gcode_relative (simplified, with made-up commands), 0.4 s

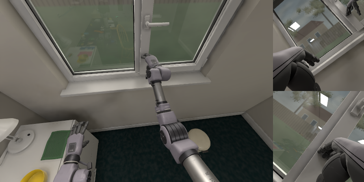R 856 -139 473, 68 17 -72, 70 18 70, 96, tips 15 -12 123, 26 105 124, 5 102 126, -15 98 123, -40 102 103. L 456 270 302, 71 0 -71, -71 0 -71, 96, tips 15 12 123, 26 -105 124, 5 -106 125, -16 -106 122, -40 -102 103. Base. Head -6 50. Camera 235 -8 917, 64 -7 -77, -11 -99 0

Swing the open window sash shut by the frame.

T1 G91 G1 X-14.8 Y-0.1 Z-0.5
T1 M100 (middle) 0.0 4.2 -1.1
T1 M100 (ring) 0.0 4.8 -1.1
M100 (base) 0.3 0.0 0.0
